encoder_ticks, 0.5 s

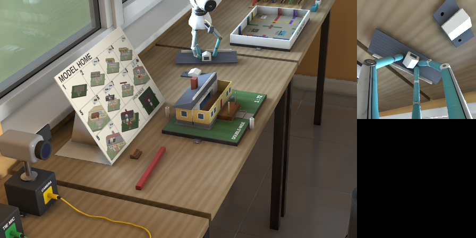R joints 31 92 -85 77 83 -42 22, 200 -850 834, -12 -25 -96, 90 -44 1, 36, tips 0 -51 200, 9 6 200, -10 6 200. Torso joints 498. Base. Camera 1108 1122 1750, -33 -81 -48, -92 40 -4
2406,3091,1084,2930,2995,1569,2303,36,0,-51,200,9,6,200,-10,6,200,498,0,0,2048

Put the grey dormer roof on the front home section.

2406,3091,1084,2930,2995,1569,2303,17,0,-40,199,-1,0,199,0,0,199,498,0,0,2048
